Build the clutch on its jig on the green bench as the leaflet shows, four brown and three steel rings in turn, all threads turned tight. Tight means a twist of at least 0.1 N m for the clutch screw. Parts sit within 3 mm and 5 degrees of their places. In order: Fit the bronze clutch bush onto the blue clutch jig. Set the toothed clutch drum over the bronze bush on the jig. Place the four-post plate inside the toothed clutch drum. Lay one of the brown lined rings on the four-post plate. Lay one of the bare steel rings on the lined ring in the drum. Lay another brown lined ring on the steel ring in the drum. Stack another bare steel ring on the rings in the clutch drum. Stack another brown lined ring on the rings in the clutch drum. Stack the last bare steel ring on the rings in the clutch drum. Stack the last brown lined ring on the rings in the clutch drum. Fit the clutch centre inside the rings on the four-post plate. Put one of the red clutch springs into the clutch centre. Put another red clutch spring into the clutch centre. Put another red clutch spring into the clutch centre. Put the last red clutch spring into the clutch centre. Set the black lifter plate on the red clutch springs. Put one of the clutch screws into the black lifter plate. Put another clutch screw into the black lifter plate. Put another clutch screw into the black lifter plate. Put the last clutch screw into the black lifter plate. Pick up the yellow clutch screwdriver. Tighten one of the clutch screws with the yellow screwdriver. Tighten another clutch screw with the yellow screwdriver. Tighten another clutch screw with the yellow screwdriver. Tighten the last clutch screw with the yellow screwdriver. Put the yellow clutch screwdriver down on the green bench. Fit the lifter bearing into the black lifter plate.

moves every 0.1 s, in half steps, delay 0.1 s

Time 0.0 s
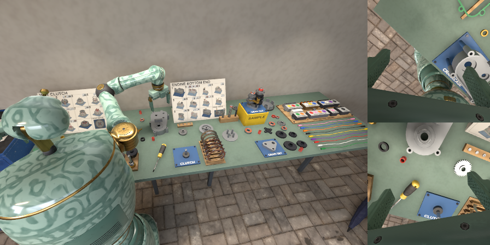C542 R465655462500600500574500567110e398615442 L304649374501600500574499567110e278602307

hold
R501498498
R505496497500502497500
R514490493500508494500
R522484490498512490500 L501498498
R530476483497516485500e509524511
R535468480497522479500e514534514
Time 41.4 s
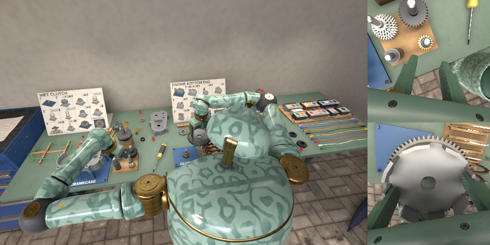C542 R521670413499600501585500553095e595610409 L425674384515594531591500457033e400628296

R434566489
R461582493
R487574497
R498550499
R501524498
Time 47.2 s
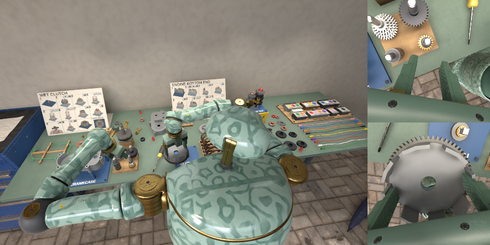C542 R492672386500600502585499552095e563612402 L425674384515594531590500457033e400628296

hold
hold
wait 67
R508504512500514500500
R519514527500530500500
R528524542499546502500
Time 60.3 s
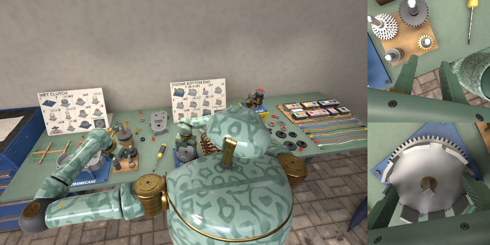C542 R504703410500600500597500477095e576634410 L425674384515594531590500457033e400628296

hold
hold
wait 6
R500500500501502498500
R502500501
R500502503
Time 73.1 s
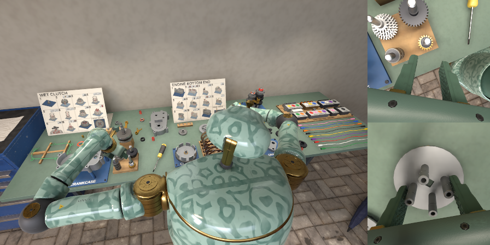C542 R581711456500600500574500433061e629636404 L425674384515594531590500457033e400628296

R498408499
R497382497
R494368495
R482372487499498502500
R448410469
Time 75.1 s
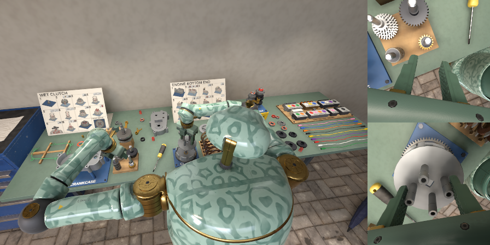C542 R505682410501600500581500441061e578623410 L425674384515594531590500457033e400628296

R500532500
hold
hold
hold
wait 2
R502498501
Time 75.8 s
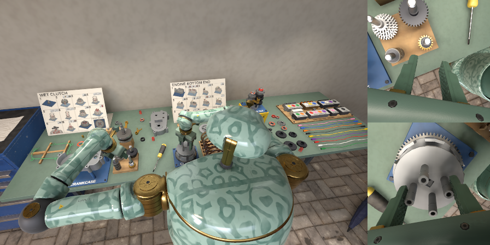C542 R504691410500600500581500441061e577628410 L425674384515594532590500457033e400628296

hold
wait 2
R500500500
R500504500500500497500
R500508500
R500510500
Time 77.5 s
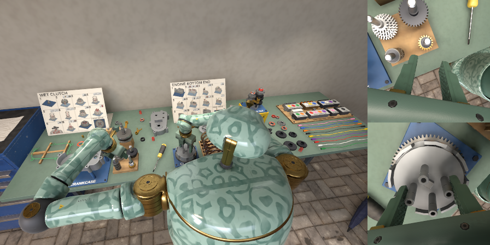C542 R504697410501600500581499441061e576632410 L425674384515594531590500457033e400628296

R500510500
R500510500
R500508500
R500508500
R500506500
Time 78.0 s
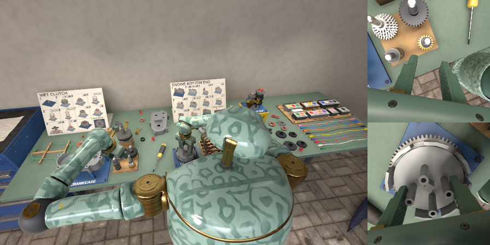C542 R504700410502600500581498441061e575634410 L425674384515594532590500457033e400628296

hold
R500500500
hold
hold
R500498500
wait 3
R500500500500500500510
R500500500500500500506
hold
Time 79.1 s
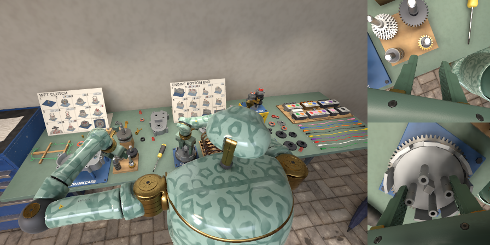C542 R504701410502600500581498441066e575634409 L425674384515594532590500457033e400628296

hold
R501490498
R501466498
R500438500
R501408498500502500500
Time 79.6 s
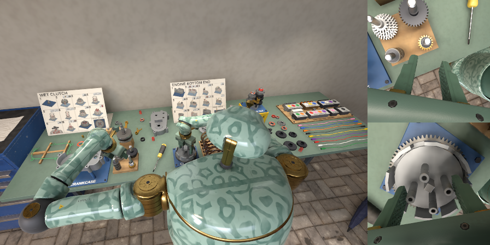C542 R504698410502600500581498441067e575633410 L425674384515594531590500457033e400628296

R505398497499510502500
R509410495500524503500
R517436496500538500500
R524458494500554500500
R529476493500566500460e529504506
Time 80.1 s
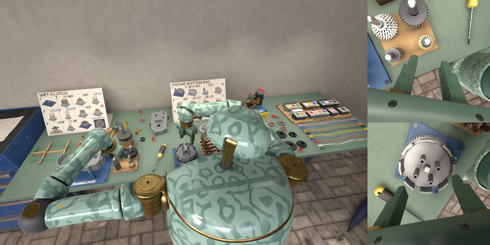C542 R506677410501600500571499429067e578620409 L425674384515594532590500457033e400628296

R532490493500570500460
R532496493499570502460
R531500492500570503488
R531500492500572500500
R532500493500572500500
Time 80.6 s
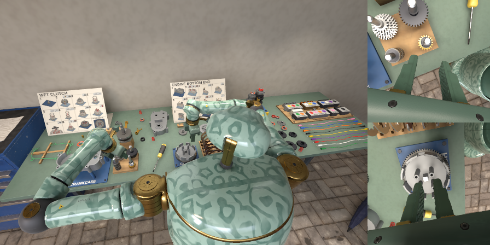C542 R514674408500600499517499401016e587622411 L425674384515594532590500457033e400628296

R532500493500572500500
R532500493500570500500
R532500493500570500500e524524502
R531500492500570500500e527528502
R531500492502570501500
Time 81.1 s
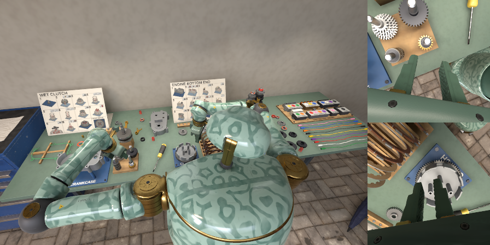C542 R522674407500600499455499411016e594627412 L425674384515594532590500457033e400628296

R532500493502572501500
R532500493500572500500
R532500493500572500500
R531500492500570500500
R531500492500570500500
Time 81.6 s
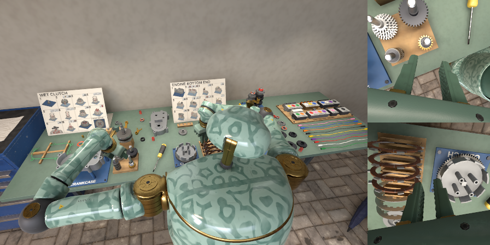C542 R530674405499600500410499456016e602632412 L425674384515594532590500457033e400628296

R532500493500572500500
R532500493500572500500
R532500493500572500500
R532500493498570499500e525508495
R532498493498570499500e528498495
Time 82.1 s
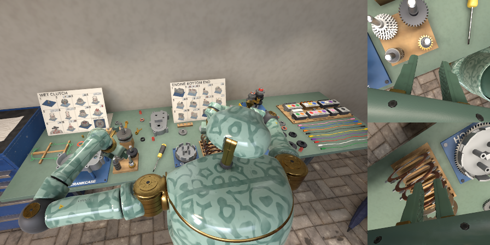C542 R538674404499600500402499519016e609638411 L425674384515594532590500457033e400628296

R532498493501570498500e528498495
R531500492501572498500e529498493
R531500492500572500500e531502492
R532500493500570500500e531504492
R532500493500570500500e531504492
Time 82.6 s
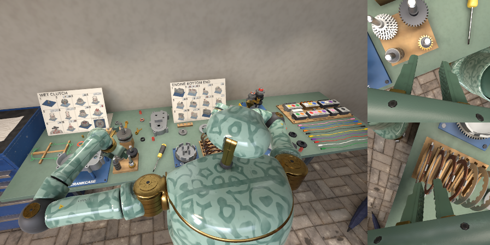C542 R546674402500600500432500574016e616638409 L425674384515594532590500457033e400628296

R531498495500568500500e529506490
R526498493500560500500e526502491
R519500495500544500500e519496493
R510500498500524500500e511494496
hold
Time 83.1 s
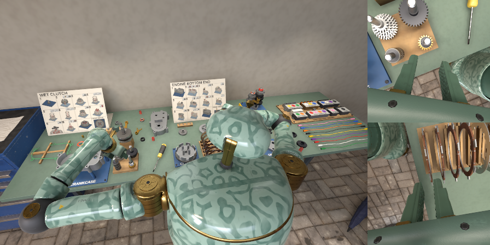C542 R553674401500600500481500598016e623638406 L425674384515594532590500457033e400628296

hold
R490514499500498500500 L519486505500502500530
R482530500 L542472512
R477540502500498500500 L570454522500504500500
R479542503500498500500 L589442528500506500500
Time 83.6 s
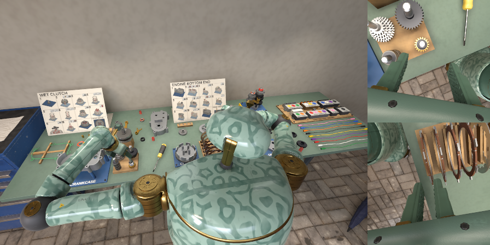C542 R552677400500600500484500599016e622640407 L429672385515594531590500457063e399628299

R486540501500498500500 L602432531500508500500
R494536500 L606430532500508500500
R501532498 L608430533500508500500e514488632
R501528498 L608430533500506500500e525468628
R501518498 L608430533501506498500e539456624
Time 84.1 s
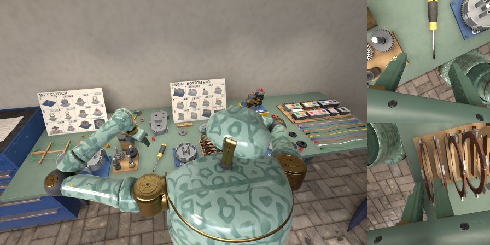C542 R548687401500600500483500598016e620646407 L454655393517594530587500451063e399629327

R500506500500500500484 L606430532501506498500
L608430530501508498500
L606432532501508498500
L605432531501508498500
R501494498 L596438526500506500500
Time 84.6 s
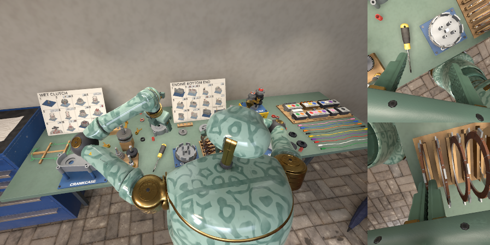C542 R548689401500600499483501599002e620647406 L482637401518594529584500446063e413615356

R500474500 L574450521501504498500
R500450500 L551466514501504498500
R498418499 L523484507
R496392499499500502500
R489386501490506502500 L500498500
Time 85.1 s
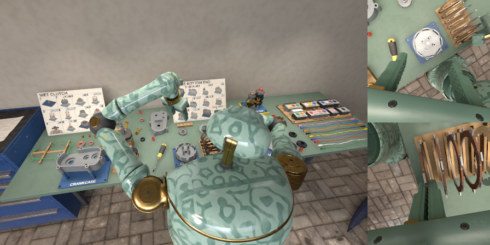C542 R549680401500600500483500598002e619641408 L499626406519594528582501443063e426604367

R478396505481510505500
R463414510469518508500
R453432515460524511500
R444452520451528511500
R437462522444530513500
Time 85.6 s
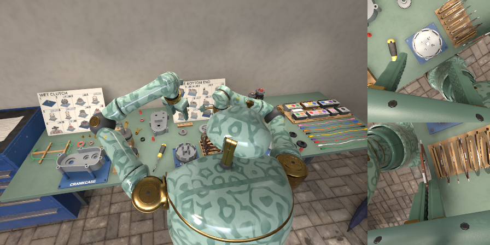C542 R542655403494598480494520598002e612630410 L499626406519594528582500443063e426604367

R433470524442532514500
R431472526442534514500
R430474527442534514500
R430474527443534515500
R429474529443534515500
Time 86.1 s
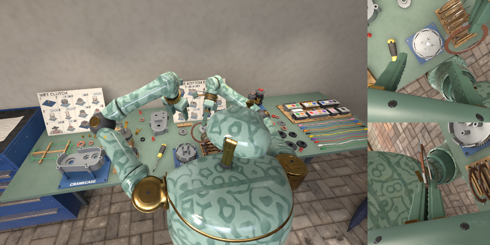C542 R525646410473574439514566574002e597636412 L499626406519594528582500443063e426604367

R431474529444534513500
R440478528448530512500e444540489
R452482523461524509500e455532488
R471490512478514505500
hold
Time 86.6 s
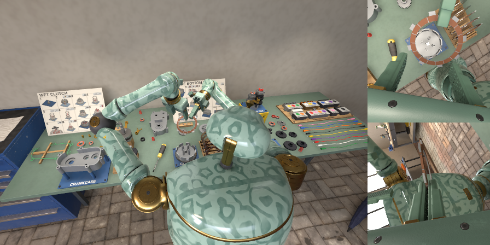C542 R509639417449537423520593532002e583645410 L499626406519594528582500443063e426604367

hold
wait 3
R500500497
hold
hold
R501500498499500502500
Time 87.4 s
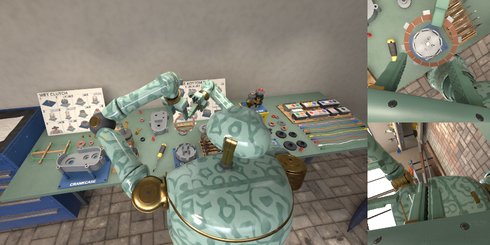C542 R508639418447535423520594528002e582646409 L499626406519594528582500443063e426604367

hold
hold
L506516505498488496500e502516510
L511532512495476491500e501522511
L516544516493468489500e503522513
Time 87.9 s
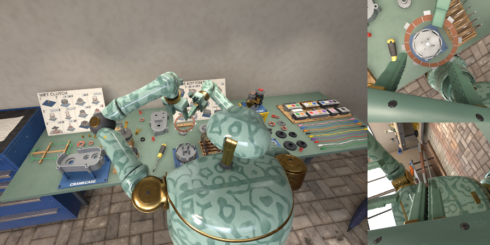C542 R508639418446534423519594528002e582646409 L499627406519594528584499445063e426605368

L514546517495466488500
R500498497 L516546516495468488500
L514544514493472489500
L512538513497482495500
L508530509500492497500
